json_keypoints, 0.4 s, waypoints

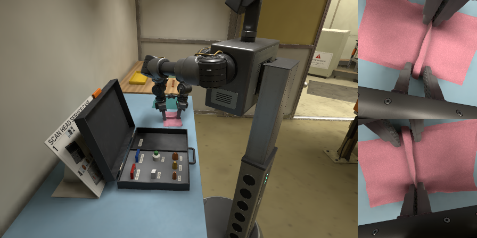R 463 -81 18, 13 12 -98, 70 -72 0, 3. L 529 -19 16, -12 -12 -99, -70 71 0, 23. Base. Camera -294 965 697, 51 -72 -47, -80 -60 3
{"right": {"points": [447.3, -94.7, 136.6, 454.6, -72.3, 18.4, 470.8, -88.9, 18.5]}, "left": {"points": [543.0, -4.4, 134.0, 513.6, -3.5, 15.7, 544.0, -34.5, 15.8]}, "base": [0.0, 0.0, 0.000]}

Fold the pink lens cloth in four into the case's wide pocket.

{"right": {"points": [447.8, -94.8, 136.2, 456.1, -73.5, 18.0, 470.1, -87.8, 18.1]}, "left": {"points": [543.4, -5.1, 131.8, 519.5, -9.9, 13.6, 538.3, -29.1, 13.6]}}
